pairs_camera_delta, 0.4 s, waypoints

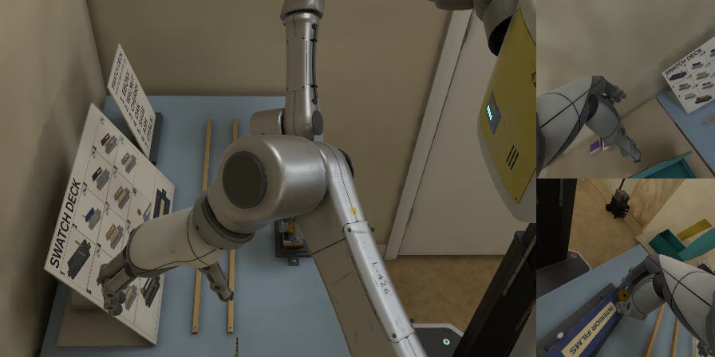R 55 108 1294, -2 67 74, 35 70 -62, 20, tips 16 32 134, 26 68 136, 7 68 135, -11 46 61. L -111 127 697, -2 68 73, 100 0 3, 104, tips 9 10 133, 25 -112 135, 6 -113 135, -11 -113 131. Base. Camera 1076, 2 -69 -73

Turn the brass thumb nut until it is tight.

R: position x=+2 y=+0 z=+0 rotation rx=-1.8 ry=+24.6 rz=+26.6 grip=-15 thumb thumb_x=+0 thumb_y=+10 thumb_z=-3 index index_x=-1 index_y=-7 index_z=-2 middle middle_x=-1 middle_y=-5 middle_z=-2 ring ring_x=+0 ring_y=+1 ring_z=+0 | L: position x=-1 y=-1 z=+1 rotation rx=+0.0 ry=+0.0 rz=+0.0 | base forward=+0 left=+0 turn_left=+0.0
